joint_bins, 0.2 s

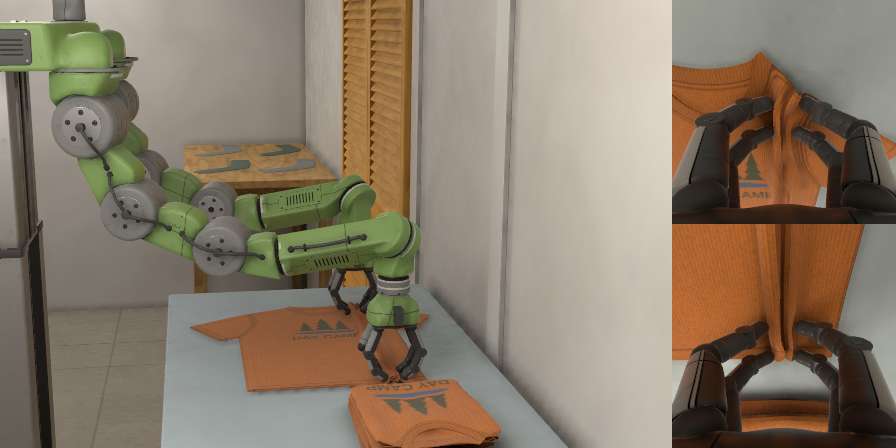R joints 13 25 30 46 136 126 123, 605 -320 794, 0 0 -100, 100 0 0, 26, tips 18 -23 145, 18 19 144, -18 19 144, -18 -19 144. L joints -12 24 31 46 136 126 -33, 605 87 794, 0 0 -100, 100 0 0, 25, tips 18 22 144, 18 -18 143, -18 -18 144, -18 18 144. Torso joints 658. Base. Camera 249 -1952 1425, 15 97 -21, 99 -15 0

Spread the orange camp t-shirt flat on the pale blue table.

128 128 127 128 129 127 129 52 128 128 128 128 129 129 128 129 129 128 127 129 128 129 126 127 129 126 129 51 128 128 128 128 127 129 128 127 130 128 129 129 128 128 128 128
